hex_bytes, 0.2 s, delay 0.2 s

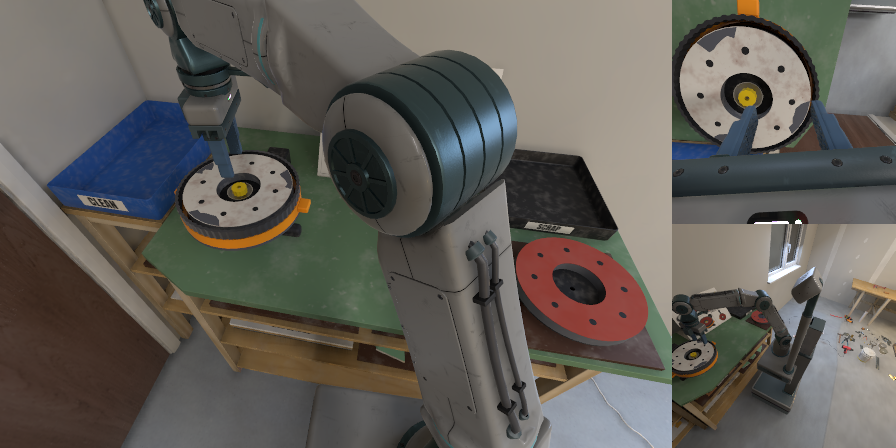R -177 335 446, 0 100 -1, -1 -1 -100, 55. Base. Head 8 48. Camera 591, 0 75 66, 100 0 0

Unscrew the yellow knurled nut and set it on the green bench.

7407189007F77EBA22999800800800800800
